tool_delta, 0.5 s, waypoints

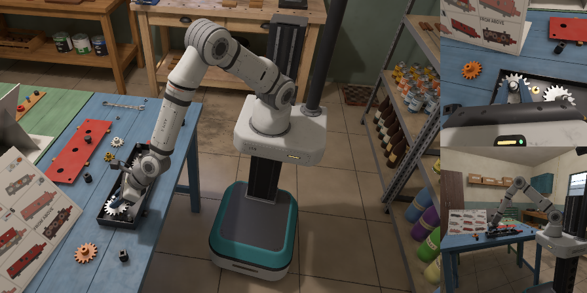R -333 827 619, -68 73 -7, -11 -1 99, 21. Base. Camera 898, 1 68 73, 100 -1 0

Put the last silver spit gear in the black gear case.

R492499507500500500488 B500500500
